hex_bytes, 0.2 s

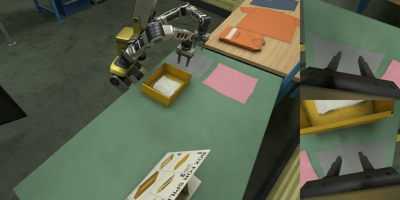R 245 737 979, 0 100 0, -83 0 55, 52. L 390 737 1183, 0 100 0, 83 0 -55, 52. Base. Camera 1622, 1 76 65, 100 -2 0

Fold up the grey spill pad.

8038018337FC80383C86E7FF7F78297F0814836870800800800
